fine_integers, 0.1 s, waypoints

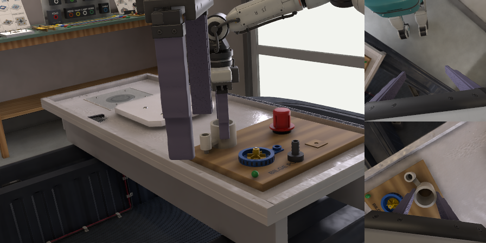R 472 -526 840, 0 1 -100, 18 -98 -1, 63. L 425 117 1083, 0 0 -100, 0 100 0, 128. Base. Camera 332 596 1250, 20 -93 -32, -98 -18 -9
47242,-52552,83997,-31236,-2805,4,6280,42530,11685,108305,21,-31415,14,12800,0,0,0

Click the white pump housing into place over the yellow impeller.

47179,-52427,86097,-31302,-2963,31,5083,42528,11685,108306,20,-31415,13,12800,5,4,8
